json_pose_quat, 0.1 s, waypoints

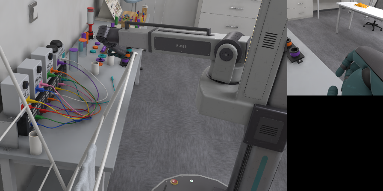R 648 -247 167, 33 -37 -87, -76 -65 -1, 7, tips 17 29 104, 18 66 105, 7 36 86, -8 32 78, -18 32 70. Base. Camera 51 1366 874, 22 -85 -48, -95 -30 10
{"arm": {"position": [0.648, -0.247, 0.167], "rotation": [0.102, 0.878, -0.404, 0.236], "gripper": 0.007, "thumb": [0.017, 0.029, 0.104], "index": [0.018, 0.066, 0.105], "middle": [0.007, 0.036, 0.086], "ring": [-0.008, 0.032, 0.078], "little": [-0.018, 0.032, 0.070]}, "base": [0.000, 0.000, 0.000]}

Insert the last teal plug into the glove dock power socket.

{"arm": {"position": [0.643, -0.253, 0.145], "rotation": [0.096, 0.886, -0.390, 0.233], "thumb": [0.018, 0.029, 0.104], "middle": [0.006, 0.036, 0.086]}}
